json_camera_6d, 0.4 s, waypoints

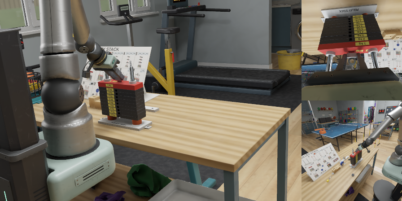R -135 -98 1452, 48 50 72, -80 -9 59, 32. Base. Camera 1294, -9 -95 -28
{"arm": {"position": [-0.135, -0.098, 1.452], "rotation": [-0.364, 0.860, -0.358, -0.801, -0.092, 0.591], "gripper": 0.032}, "base": [0.000, 0.000, 0.000]}

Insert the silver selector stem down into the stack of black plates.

{"arm": {"position": [-0.135, -0.090, 1.454], "rotation": [-0.367, 0.856, -0.364, -0.801, -0.091, 0.592], "gripper": 0.001}, "base": [0.000, 0.000, 0.000]}
